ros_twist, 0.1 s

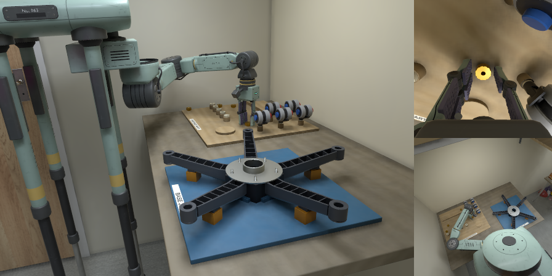R 640 64 35, 0 -1 -100, 48 -88 0, 38. Base. Camera 181 -1066 419, 23 91 -35, 96 -26 -6

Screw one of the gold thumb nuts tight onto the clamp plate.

twist: {linear: {x: 0.000, y: 0.000, z: 0.000}, angular: {x: 0.08, y: -0.02, z: 0.00}}
gripper: {position: 0.000}
cmd_vel: {linear: {x: 0.000, y: 0.000}, angular: {z: 0.00}}
